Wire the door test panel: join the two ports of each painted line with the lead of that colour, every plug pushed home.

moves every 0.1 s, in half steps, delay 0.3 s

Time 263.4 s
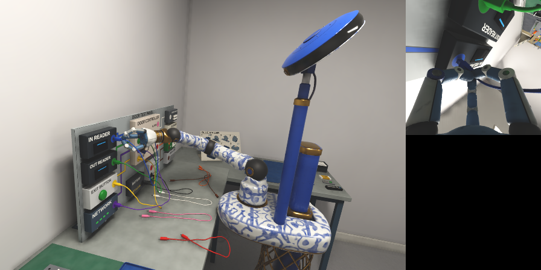C513 R418561469423497436564497423000t500492630i508501635m492501635e516593566

R480502509
R478502509
R477502511
R473504512500502500500
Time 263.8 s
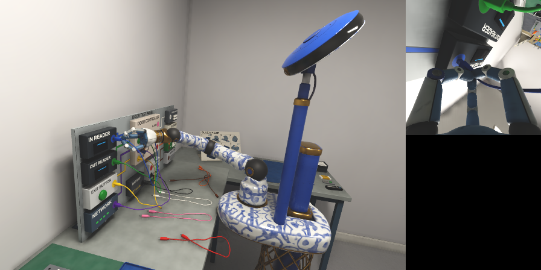C513 R417561469423497436564497423000t500492630i508501635m492501635e516592566

R469504512
R474500505t500511491i474486474
R474498503
R478500505
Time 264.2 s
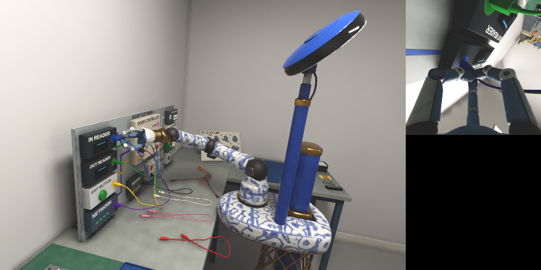C513 R416561470423497436564497423000t500493630i508503635m493503635e516591566

R480504507
hold
hold
R490502505t500508493i476487477m523487477
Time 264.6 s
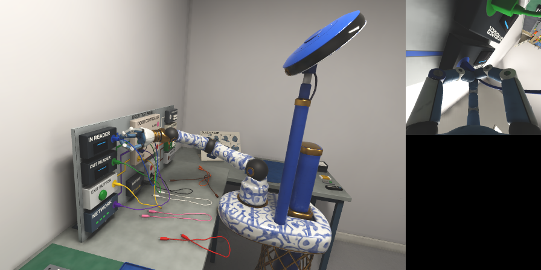C513 R415561470423497436564497423000t500494630i509504635m493504635e516591566

R502500502t500500498i488494488m511494488
R506500506500500502500t500491502i502503495m496503495
R513500511t500488503i508507497m490507497
R525500523500500500500i509508498m490508498
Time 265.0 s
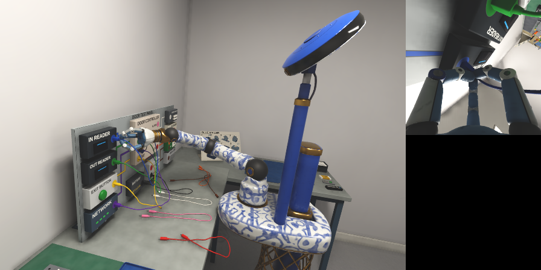C513 R416561470423497436564497423000t500493630i509503635m493503635e516592566

R542500530502500498500
R572506528508496498500t500498500i503502501m497502501
R602514524516494497500
R614524530522492495500e605448554
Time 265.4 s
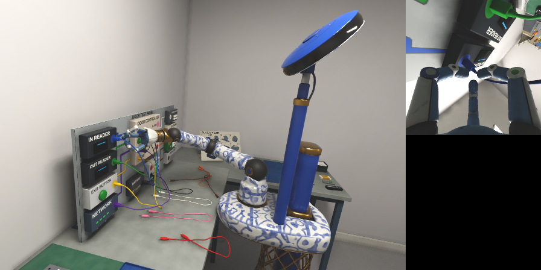C513 R421561474423498437563498423022t500481633i517510632m484510632e520592570

R612534538528490492500e621436547
R607542546530488492500e622456539
R603548552532488492500e606504534
R595552559536486492500
